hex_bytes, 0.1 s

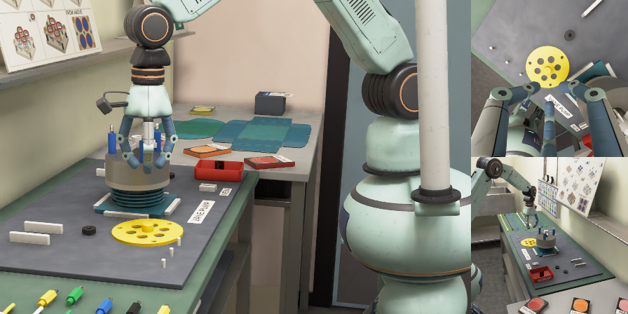R -154 316 1193, -1 100 0, -16 0 99, 35, tips 0 -26 146, 22 13 147, -22 13 147. Base. Camera 465, 1 24 97, 100 -3 0

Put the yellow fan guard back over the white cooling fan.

7FF7EB8F7809802761C0D800800800800800800800800800800800800
